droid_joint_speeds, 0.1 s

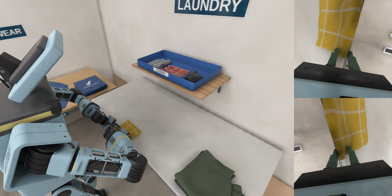R joints 62 30 -99 113 -163 74 4, 385 -72 9, 53 12 -84, 85 2 53, 30. L joints 55 31 -91 114 16 -77 0, 380 77 10, 52 -11 -85, -86 -1 -52, 30. Torso joints 517. Base. Camera 113 -701 860, 48 64 -59, 77 -63 -6

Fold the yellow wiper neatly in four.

[-0.02, 0.01, -0.01, 0.09, -0.03, 0.08, 0.03, 0.82, -0.01, 0.01, 0.00, 0.08, -0.02, -0.06, 0.02, 0.82, 0.000, 0.000, 0.000, 0.00]
